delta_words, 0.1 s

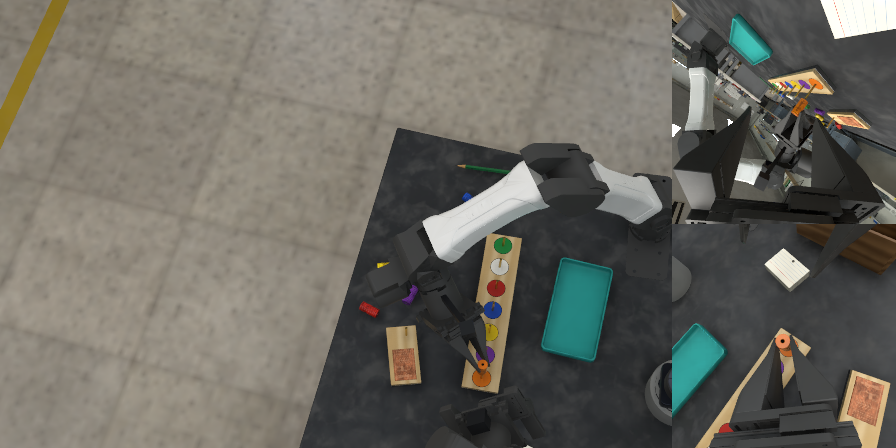R 117 1720 542, 38 71 -60, -85 0 -53, 15. L 151 1691 453, 13 50 86, -88 45 -13, 75. Camera 1801, -6 91 42, 100 7 0

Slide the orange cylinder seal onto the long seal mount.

R right 2 down 3 tipaway 0 close 10 L right 0
